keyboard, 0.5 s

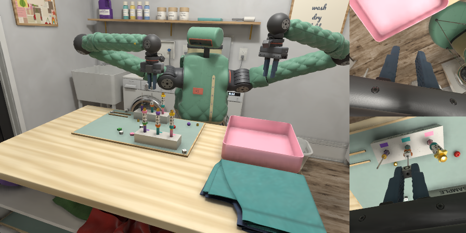R -106 272 1117, 0 100 0, 95 0 -32, 14. L 430 171 1004, 0 100 0, -52 0 85, 27. Camera 1322, 1 36 93, 100 -3 0

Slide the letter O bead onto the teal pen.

R> a1 f19 s3 x5
